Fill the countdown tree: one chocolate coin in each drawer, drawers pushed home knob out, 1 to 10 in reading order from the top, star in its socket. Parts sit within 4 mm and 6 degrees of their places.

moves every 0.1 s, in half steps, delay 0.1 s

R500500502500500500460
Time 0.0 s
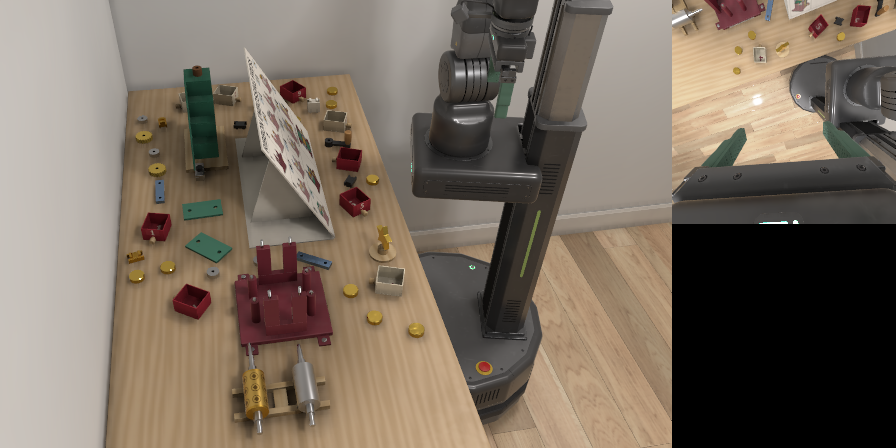C542 R576670528500600500505500600110e579598619

R493502505500498500460
R481504510498492500460
R456508523494482499460
R429514535490472500462
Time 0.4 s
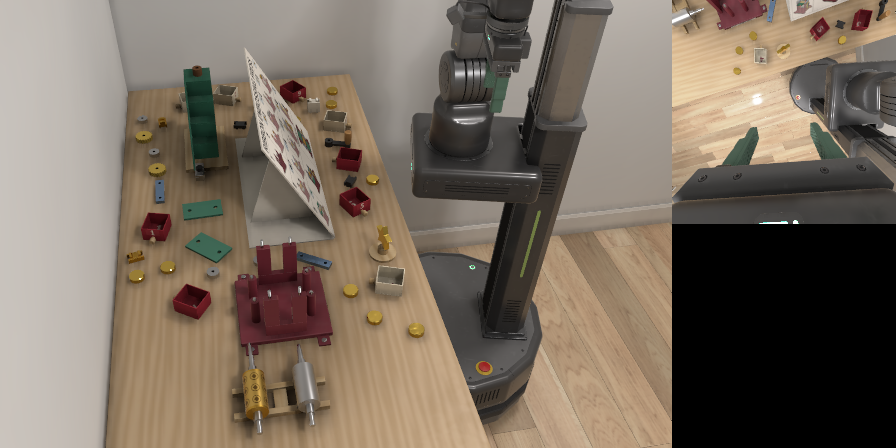C542 R574671529500600499501501600070e579598620

R408520545488462499500
R397522551488456499500
R390522553488454497500
R388524553488454497500
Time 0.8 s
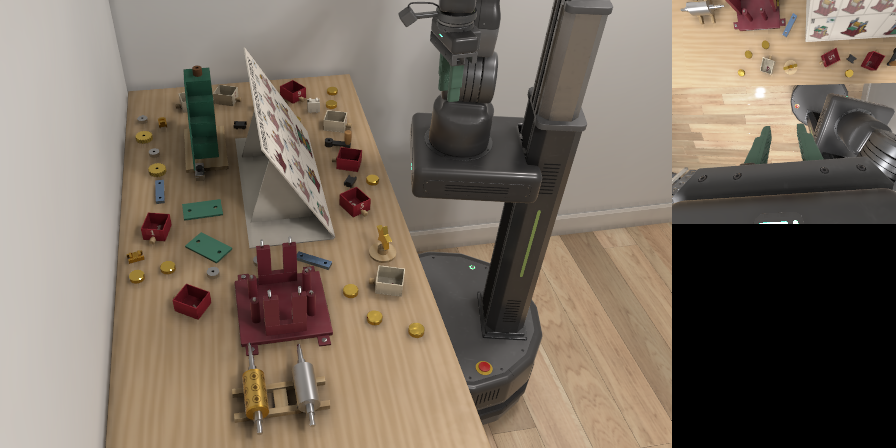C542 R554675539504599490472510595036e583599629

R388524553488454497500
R388524553489454495500
R387526555489454494500
R386526555491454494500
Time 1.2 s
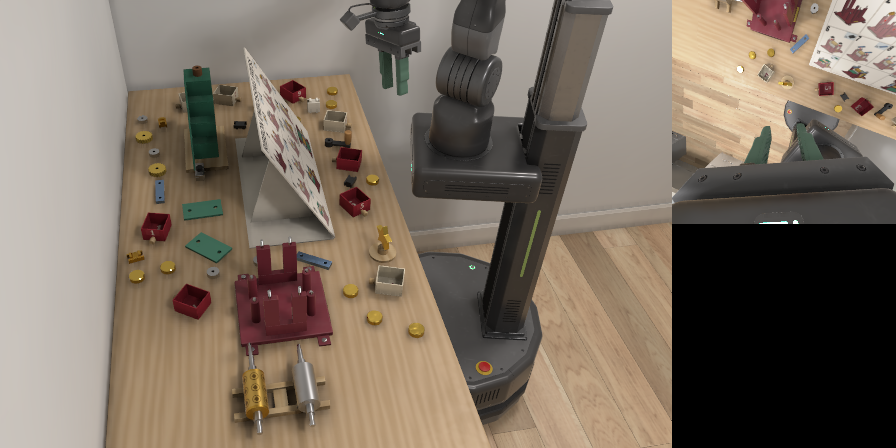C542 R530680550512598484442521579036e589599622

R388526553492454492500
R388526553492452490500
R387526555494452490500
R387526555494454490500
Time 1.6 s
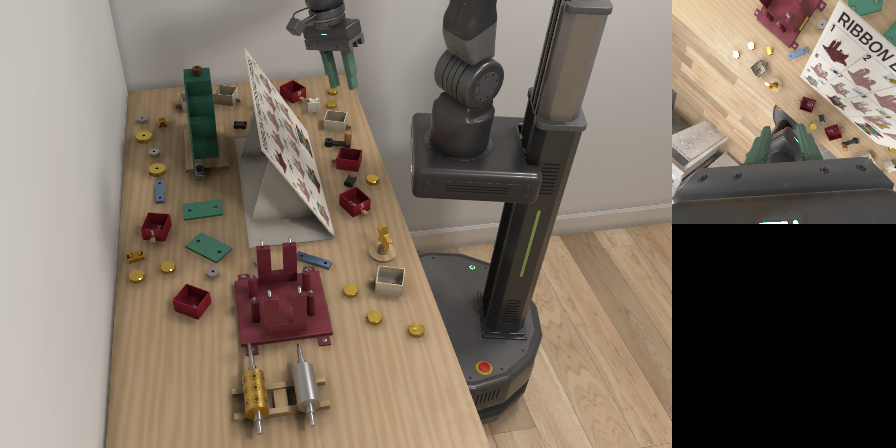C542 R506686561525595483421530553036e575598606

R390526553496454489500
R390526553496454489500
R390526553499454487500
R390524553499452487500
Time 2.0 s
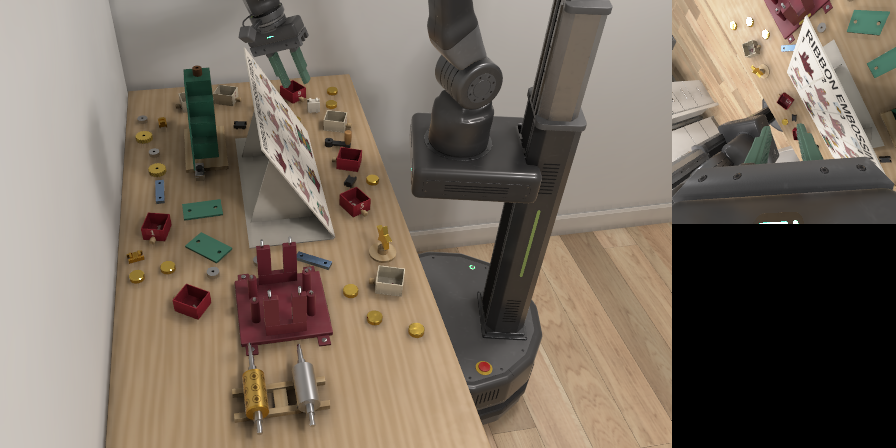C542 R482691573538592490411539522036e548603597

R394526552499454487500
R401528550501456488500
R423530542502464490500
R452532530501474494500
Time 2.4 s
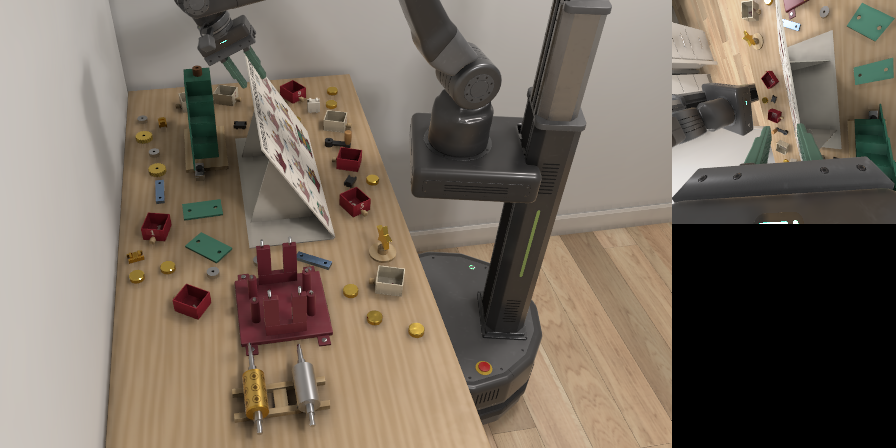C542 R459697584548588504413548492036e522616592

R482528518500484498500
R498520510
R505510503
R504502501502500500500
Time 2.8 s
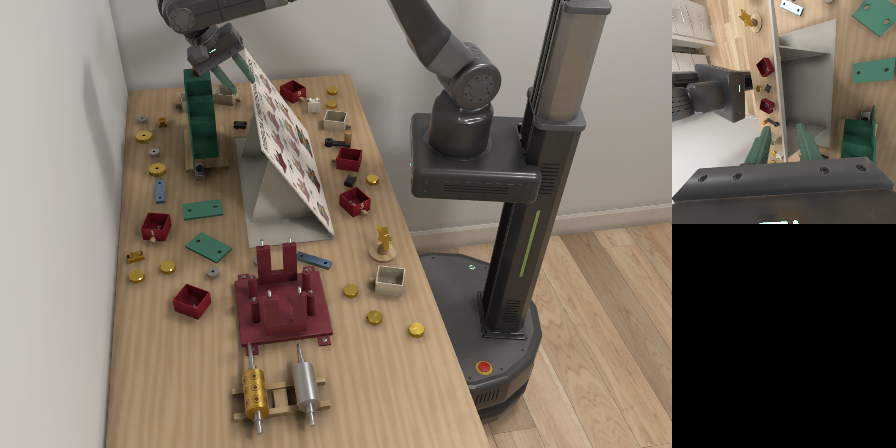C542 R455702587549587509415550483036e514622591

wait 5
R503498503
hold
hold
hold
R506502501
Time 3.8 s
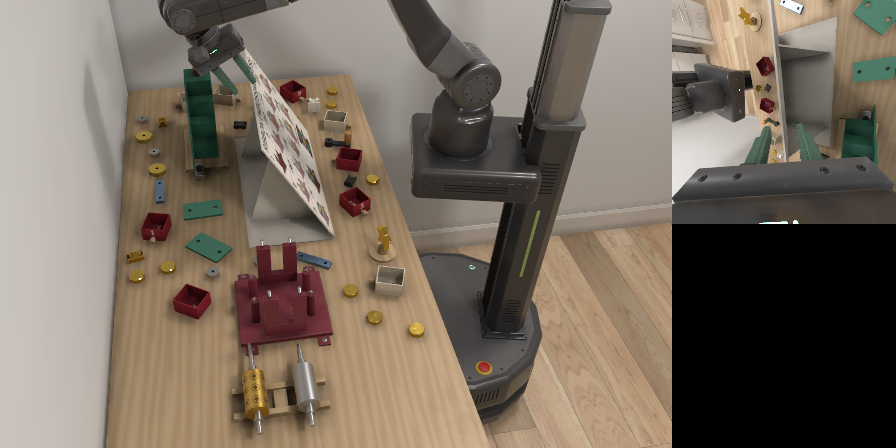C542 R455702587549587510415550484036e514622590

R510506502
R518516504
R523526507
R525532508
